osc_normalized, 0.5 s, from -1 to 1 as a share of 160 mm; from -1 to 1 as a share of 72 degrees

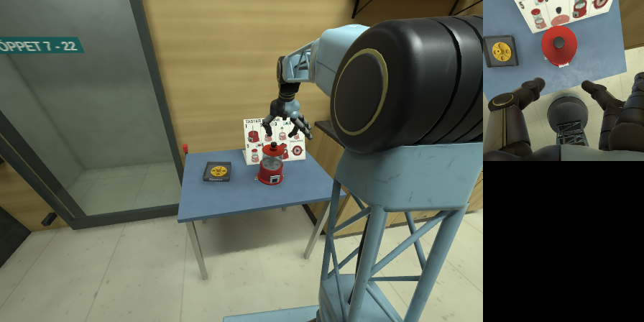R 721 -50 350, 27 -8 -96, -24 -97 1, 70, tips 0 -47 176, 30 124 157, 0 45 178, -30 124 157. Base. Head -6 35. Camera 27 195 702, 81 -8 -58, -10 -100 0

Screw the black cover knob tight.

[-0.134, 0.009, 0.067, -0.009, -0.043, 0.111, 0.08, 0.000, 0.000, 0.000, 0.000, 0.000, 0.000, 0.000, 0.000, 0.000, 0.000, 0.000, 0.000, 0.000, 0.000, 0.000, 0.000, 0.000]
